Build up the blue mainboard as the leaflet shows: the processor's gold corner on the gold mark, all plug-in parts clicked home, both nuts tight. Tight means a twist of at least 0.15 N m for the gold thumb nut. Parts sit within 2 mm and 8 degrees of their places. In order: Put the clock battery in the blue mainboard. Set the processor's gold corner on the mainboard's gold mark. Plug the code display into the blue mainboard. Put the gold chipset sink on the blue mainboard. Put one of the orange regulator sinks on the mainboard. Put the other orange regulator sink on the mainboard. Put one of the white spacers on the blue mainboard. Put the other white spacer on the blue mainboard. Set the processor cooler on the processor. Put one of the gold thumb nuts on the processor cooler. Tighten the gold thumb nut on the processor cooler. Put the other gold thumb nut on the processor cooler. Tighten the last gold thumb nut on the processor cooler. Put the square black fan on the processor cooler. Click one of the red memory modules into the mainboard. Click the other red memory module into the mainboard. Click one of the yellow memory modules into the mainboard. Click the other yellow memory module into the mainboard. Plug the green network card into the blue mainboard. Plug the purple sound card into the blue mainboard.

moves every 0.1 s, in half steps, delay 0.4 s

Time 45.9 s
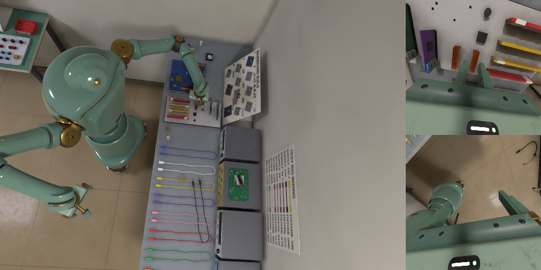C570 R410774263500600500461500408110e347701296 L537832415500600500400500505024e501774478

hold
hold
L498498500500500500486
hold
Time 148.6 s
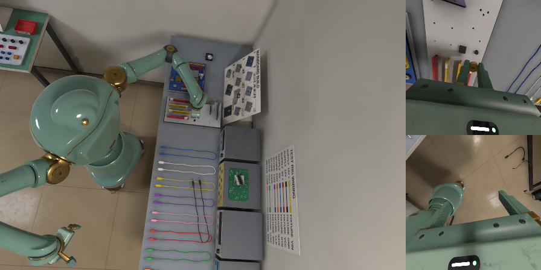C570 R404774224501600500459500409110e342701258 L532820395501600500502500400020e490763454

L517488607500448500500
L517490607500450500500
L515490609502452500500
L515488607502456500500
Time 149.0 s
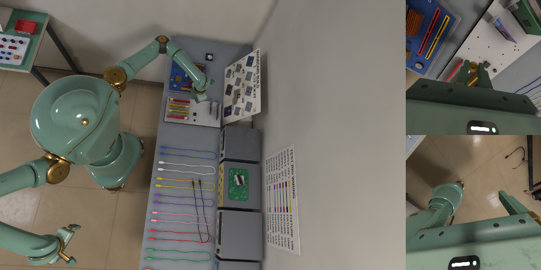C570 R404774224501600500459500409110e342701258 L536818418501600500544500410020e480761465

L517488605502460498500
L516492599502464498500
L513498587502470500500
L510512557502480500500
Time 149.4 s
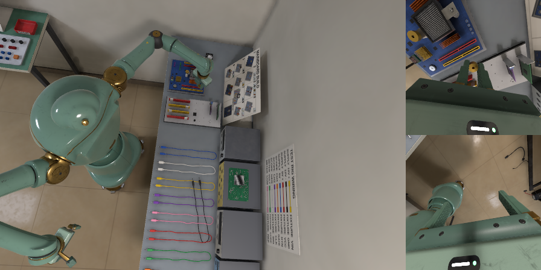C570 R404774224501600500459500409110e342701258 L539816442500600500575500433020e473759470

L505524528502490498500
L503522508500496498500
L500512500
L500506498
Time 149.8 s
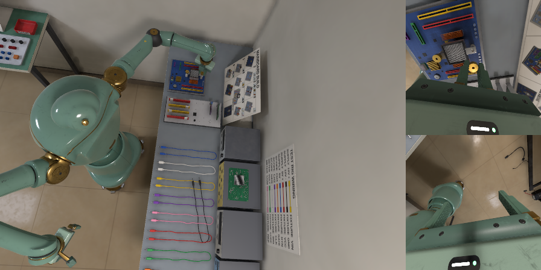C570 R404774224501600500459500409110e342701258 L542814463500600500590500456020e470759472

hold
hold
hold
hold
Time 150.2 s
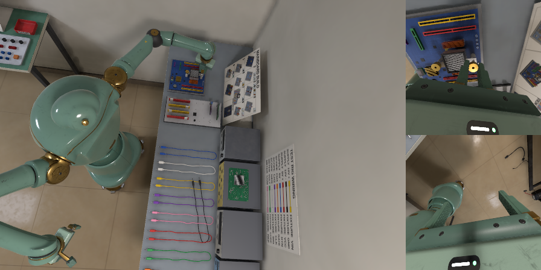C570 R404774224501600500459500409110e342701258 L543819467501600500592499461020e471759472

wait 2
L498504498
L498508496
L498508496500500502500
L500506498
L500508500
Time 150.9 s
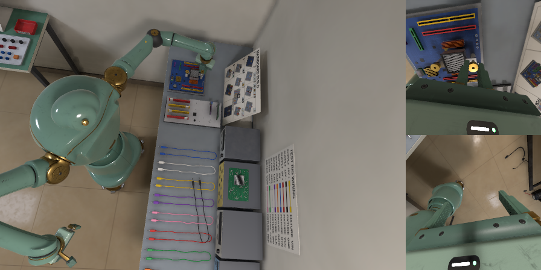C570 R404774224500600500459500409110e342701258 L543819467501600500592499461020e471759472

L500508500
L498506500
L498506500
L498508500
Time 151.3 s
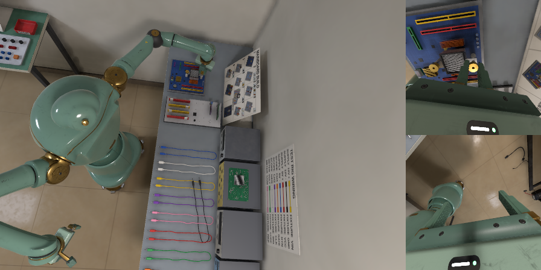C570 R404774224500600500459500409110e342701258 L543821466500600501592500461020e471760471

L500510500
hold
hold
hold
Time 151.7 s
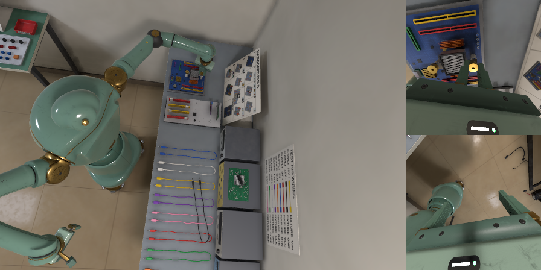C570 R404774224501600500459500409110e342701258 L543822466500600501592500461020e471760471

L500508500
L500506500
hold
hold
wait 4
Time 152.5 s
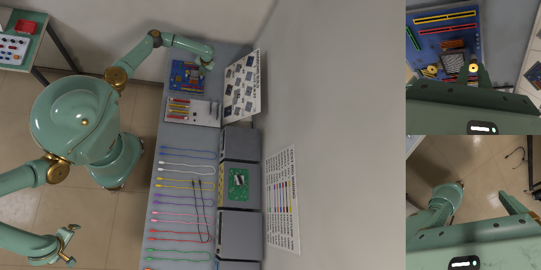C570 R404774224501600500459500409110e342701258 L543822466500600501592500461020e471760471

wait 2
L500504498
L498504500
hold
L498506502
hold
L500504504
hold
L502506502
hold
L500500500
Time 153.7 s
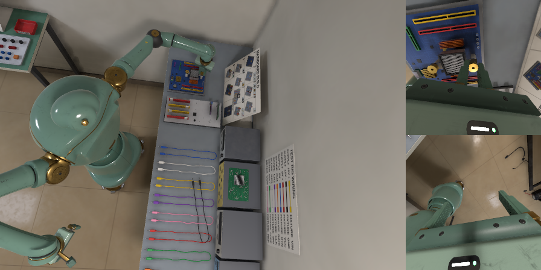C570 R404774224501600500458500409110e342701258 L543822466501600500592500461020e471760471

L498500500
L498504500
L500504502
L500504500
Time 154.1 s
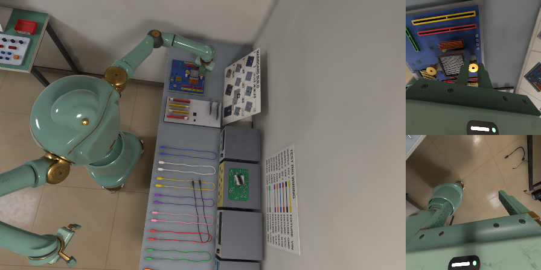C570 R404774224500600500459500409110e342701258 L543823466500600501592500461020e471760471

L500506500
L500508500
hold
hold
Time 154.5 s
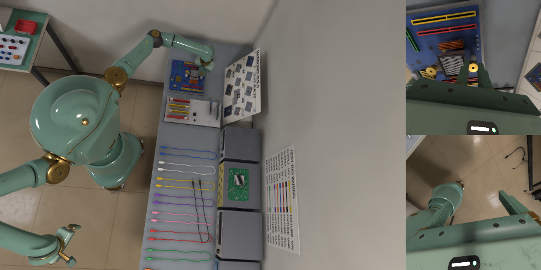C570 R404774224501600500459500409110e342701258 L543824466500600501592500461020e471760471

L500506500498500500500
hold
hold
L500500500
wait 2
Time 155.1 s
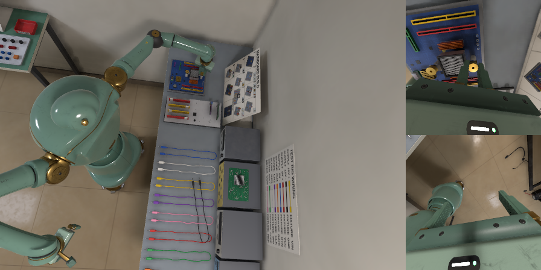C570 R404774224501600500459500409110e342701258 L543824466500600500592500461020e471760471

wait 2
L500500500500528500500
L500500500500560500500
L502502500500586500500
L502502500500604500500
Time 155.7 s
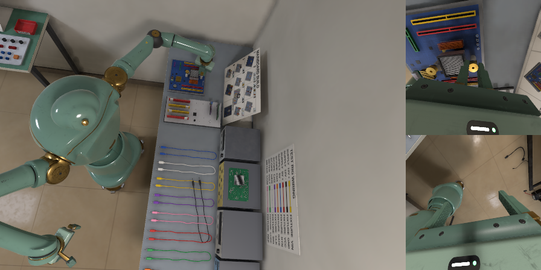C570 R404774224501600500459500409110e342701258 L543824466500600500592500461020e471760471

L500502500500612500500
L500502498500614502500
L500502498502614502500
L500502498500612500500
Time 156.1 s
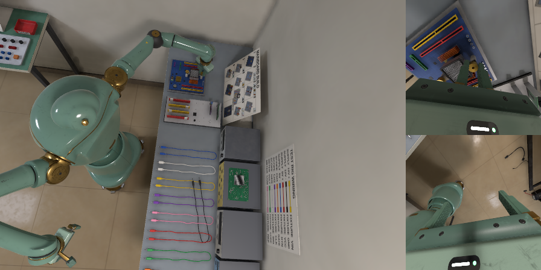C570 R404774224501600500459500409110e342701258 L543824466500600500563500422020e471760471

L498502498500612500500
L498502500502616500500
L498502500500614500500
L498502500500612500500
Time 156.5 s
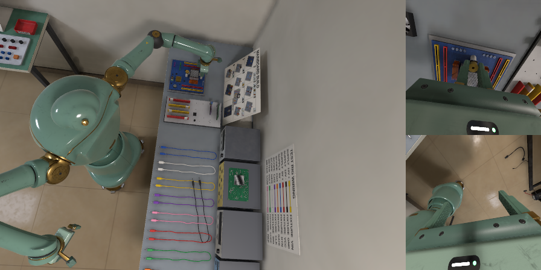C570 R404774224501600500459500409110e342701258 L543824466500600500483500401020e472760471

L498502500502614500500
L498502500502616500500
L498502500500614500500
L498502502500614500500
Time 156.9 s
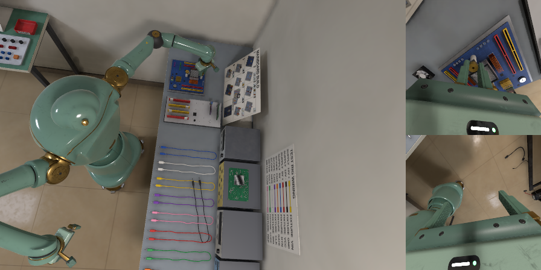C570 R404774224501600500459500409110e342701258 L543824466500600500415500448020e472760471

L498502502502612500500
L498502502502614500500
L498502502500614502500
L498502502500612502500
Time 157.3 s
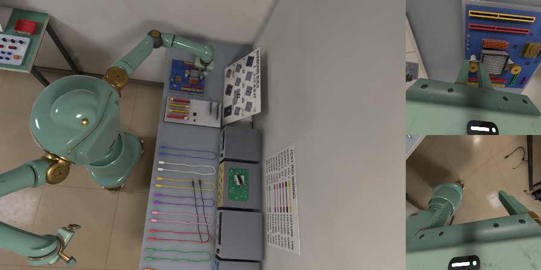C570 R404774224501600500459500409110e342701258 L543824466500600501405500530020e471760471

L498502502502616500500
L500502504502612500500
L500502502500594500500
L500500502500572500515
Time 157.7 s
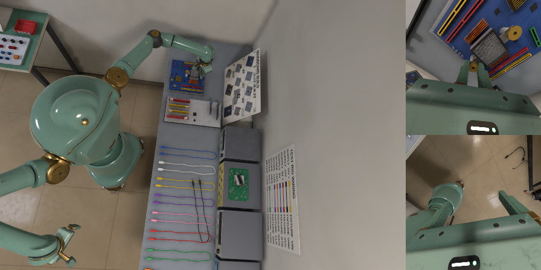C570 R404774224501600500459500409110e342701258 L543824466500600501459500591020e471760472

L500498502500538502509
L502496500500506502500
L502496498500472500500
L500498500500446500500
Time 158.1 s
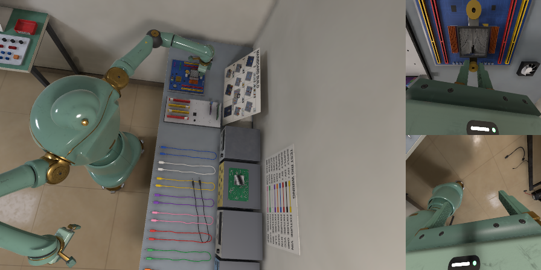C570 R404774224501600500459500409110e342701258 L543824466501600500533499594020e470760472

L500498500500418500500
L500500500500396500500
L500500500500388500500
L498498500500386500500
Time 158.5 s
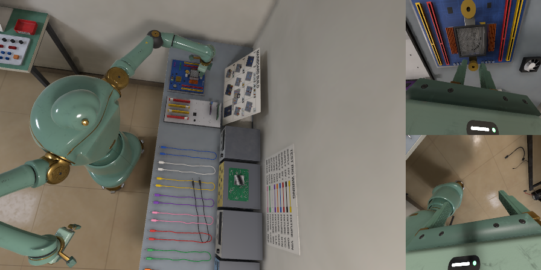C570 R404774224500600500459500409110e342701258 L543823466500600500530500595029e471761471

L498498500500386500500
L500500500500386500500
L500500500500386500500
L500500500502386500500
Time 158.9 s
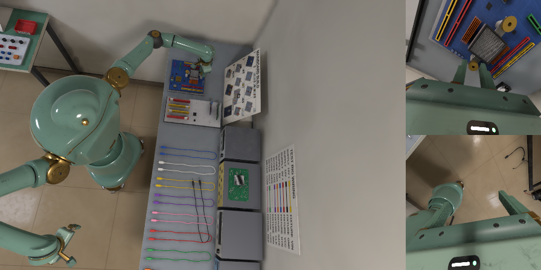C570 R404774224500600500459500409110e342701258 L543823466500600500455500589029e471761471

L498498500502386500500
L498498500500388500500
L500500500500386498500
L500500500500386498500
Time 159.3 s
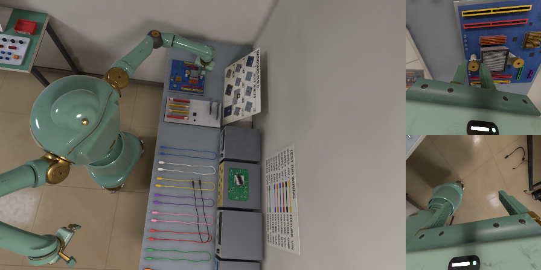C570 R404774224500600500459500409110e342701258 L543823466500600500403500524029e471761471

L500498500498386500500
L498498500498384500500
L500500500500384500500
L500500500500386500500
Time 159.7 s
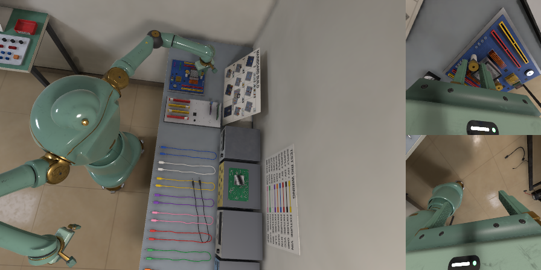C570 R404774224500600500459500409110e342701258 L543824466500600501418501443029e471761471

L500500500500386500500
L498500500500386500500e498496502
L498498500500388500500
L500498500500388498500
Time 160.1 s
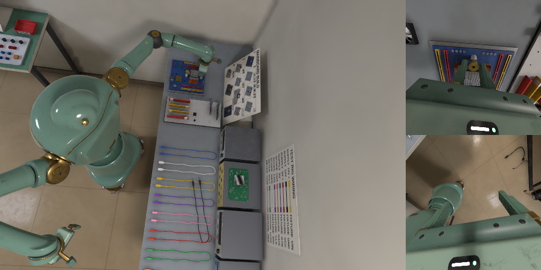C570 R404774224500600500459500409110e342701258 L543823466500600501490501401029e471761471

L500500500500384498500
L500500500500386500500
L498498500500386500500
L500498500500388498500
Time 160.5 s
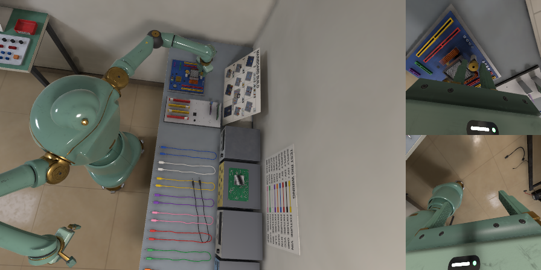C570 R404774224501600500458500409110e342701257 L543823466500600501568501427029e471761471

L500498500500406498500
L500500500500426500481
L498500500500452500500
L498500500500472500500
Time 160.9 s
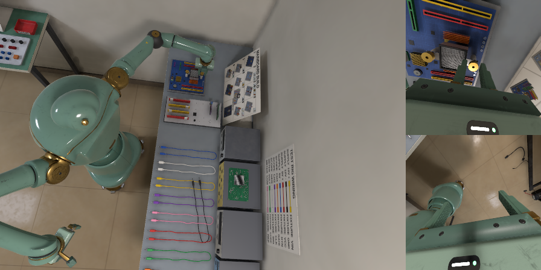C570 R404774224500600500459500409110e342701257 L543823466500600501600500503029e471761471

L500498500500488500500
L500498500
hold
hold
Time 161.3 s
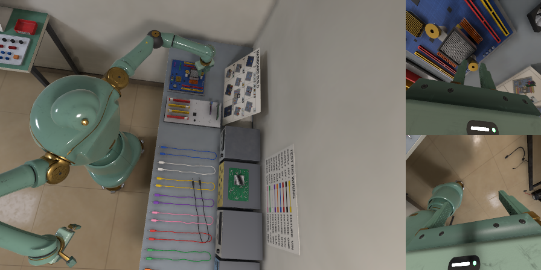C570 R404774224500600500459500409110e342701257 L543823466500600501587500550029e471761471

hold
hold
hold
hold
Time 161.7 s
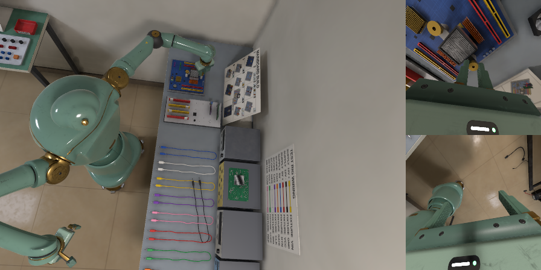C570 R404774224500600500459500409110e342701257 L543823466500600501585500552020e471761471

L500500502
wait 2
L500500502500528500500
L500500502500560500500
L500500502500588500500
L500500502500606500500
L500500502500614500500
L500500502500618500500
L500500502500618500500
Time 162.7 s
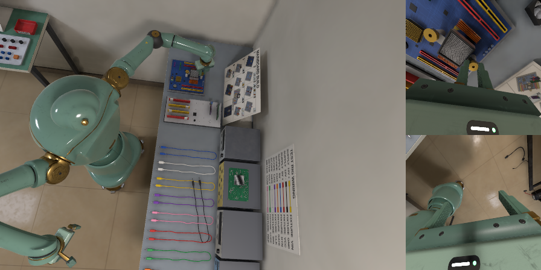C570 R404774224501600500459500409110e342701257 L543823466500600501594500533020e471761471

L500500502500616502500
L500500502500618502500
L500500502502618500500
L500500502502616500500
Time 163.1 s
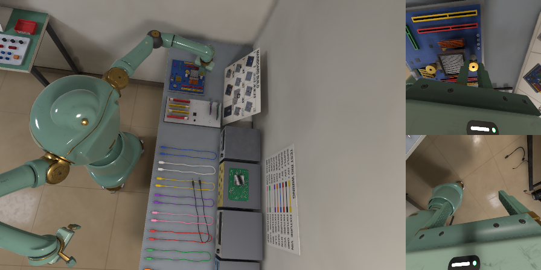C570 R404774224501600500459500409110e342701257 L543823466500600500588500453020e471761471

L500500502500618500500
L500500502500618500500
L500500502502616500500
L500500502502616500500
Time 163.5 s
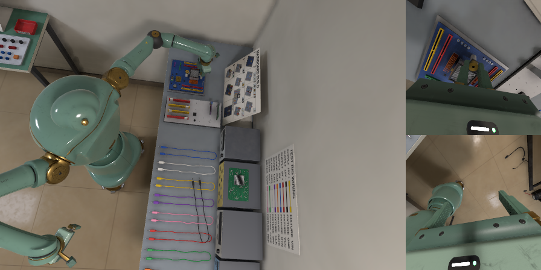C570 R404774224501600500459500409110e342701257 L543823466500600500522500402020e471761471

L500500502502616500500
L500500502502616500500
L500500502502614500500
L500500502502616500500
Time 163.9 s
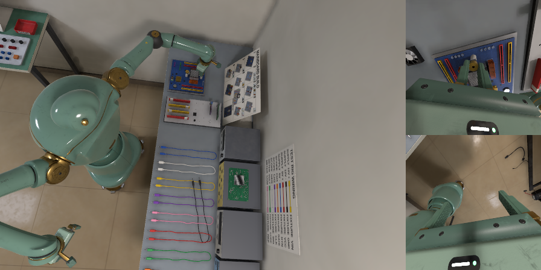C570 R404774224501600500459500409110e342701257 L543823466500600500439500421020e471761471

L500500502500616500500
L500500502500616500500
L500500502502616500500
L500500502502616500500
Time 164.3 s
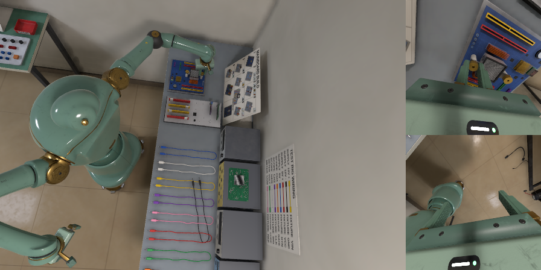C570 R404774224501600500459500409110e342701257 L543823466500600500400500495020e471761471

L500500502500616500500
L500500502500616500500
L500500502500612500500
L500500502500596500500
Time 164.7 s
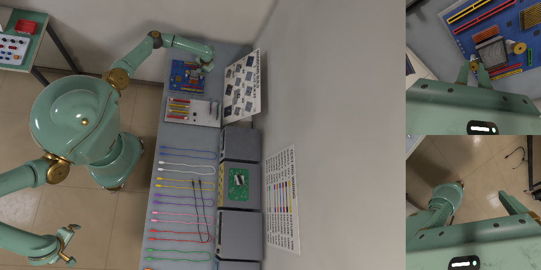C570 R404774224501600500459500409110e342701257 L543823466500600500431500573020e471762471

L500500502500574500515
L500500502500540500509
L500500502500504500500
L500500500500472500500
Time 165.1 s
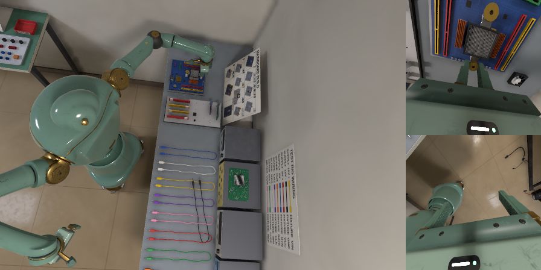C570 R404774224501600500459500409110e342701257 L543824466500600500510500599020e471762471

L500498500500446500500
L500498500500418500500
L498500498500398500500
L498500498500386500500
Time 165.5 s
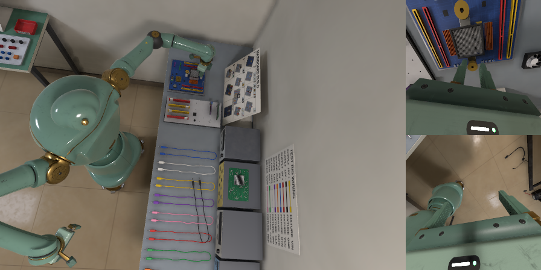C570 R404774224500600500459500409110e342701257 L543824467500600500541500591029e471762471

L500498500500386500500
L500498500500386498500
L500500500500386498500
L498500500500386500500
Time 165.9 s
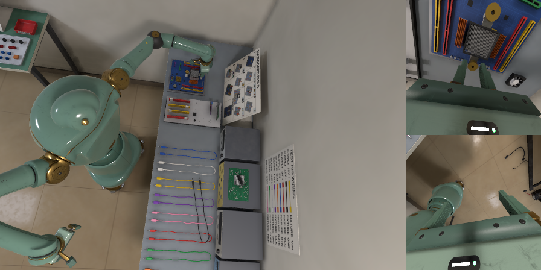C570 R404774224500600500459500409110e342701257 L543824466500600500486500599029e471762471

L500500500500386500500
L500498500500386500500
L498498500500386500500
L498498500500386500500
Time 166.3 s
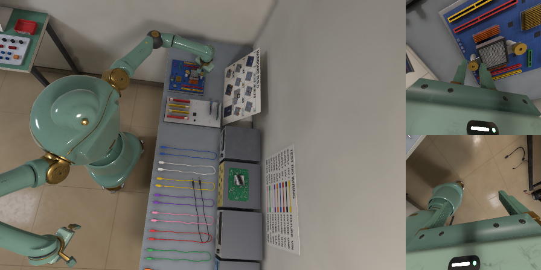C570 R404774224500600500459500409110e342701257 L543824466501600500416500554029e471762471

L500500500500386500500
L500500500500386500500
L500500500500386500500
L498498500500384500500
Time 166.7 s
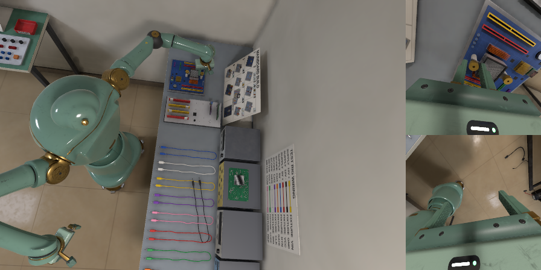C570 R404774224500600500459500409110e342701257 L543824466500600501404501472029e471762471

L500498500500386498500
L500500500500386498500e500494502
L498500500498386500500
L498498500498384500500
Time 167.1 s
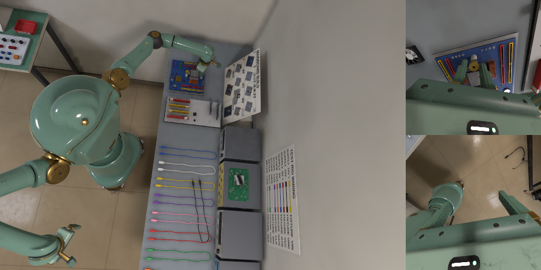C570 R404774224500600500459500409110e342701257 L543824466500600501458501409029e471762471

L498500500500386500500
L500500500500386500500
L500498500500386498500
L500498500500386498500
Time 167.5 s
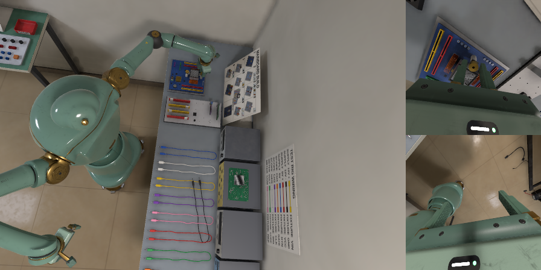C570 R404774224500600500458500409110e342701257 L543824466500600501542501409029e471761471

L498500500500390500500
L500500500500406500500
L500498500500426500481
L500498500500450500500
